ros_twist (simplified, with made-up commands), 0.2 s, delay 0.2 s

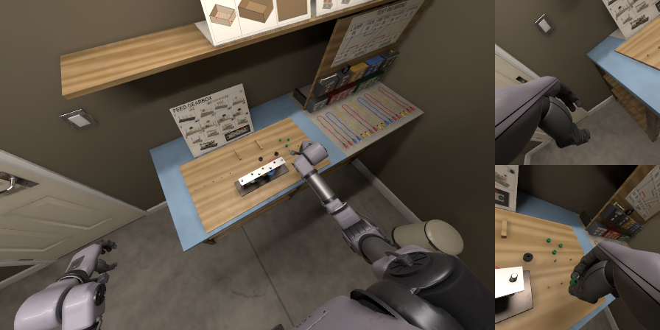R 470 -496 133, 1 -1 -100, 70 -71 2, 7, tips 15 35 125, 21 59 126, 5 54 126, -12 41 57, -27 38 52. L 441 389 206, 0 0 -100, -100 0 0, 44, tips 15 -18 124, 23 -76 126, 5 -76 125, -13 -76 122, -34 -77 109. Base. Head -29 62. Camera 216 -32 871, 41 -23 -88, -49 -87 0

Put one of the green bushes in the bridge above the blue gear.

right_twist: {linear: {x: 0.032, y: 0.203, z: 0.057}, angular: {x: -0.01, y: -0.02, z: 0.32}}
right_gripper: {position: 0.000}
right_thumb: {thumb_x: 0.000, thumb_y: 0.000, thumb_z: 0.000}
right_index: {index_x: 0.000, index_y: 0.000, index_z: 0.000}
right_middle: {middle_x: 0.000, middle_y: 0.000, middle_z: 0.000}
right_ring: {ring_x: 0.000, ring_y: 0.000, ring_z: 0.000}
right_little: {little_x: 0.000, little_y: 0.000, little_z: 0.000}
left_twist: {linear: {x: 0.000, y: 0.000, z: 0.000}, angular: {x: 0.00, y: 0.00, z: 0.00}}
left_gripper: {position: 0.044}
left_thumb: {thumb_x: 0.000, thumb_y: 0.000, thumb_z: 0.000}
left_index: {index_x: 0.000, index_y: 0.000, index_z: 0.000}
left_middle: {middle_x: 0.000, middle_y: 0.000, middle_z: 0.000}
left_ring: {ring_x: 0.000, ring_y: 0.000, ring_z: 0.000}
left_little: {little_x: 0.000, little_y: 0.000, little_z: 0.000}
cmd_vel: {linear: {x: 0.000, y: 0.000}, angular: {z: 0.00}}
head: {pan: 0.00, tilt: 0.00}
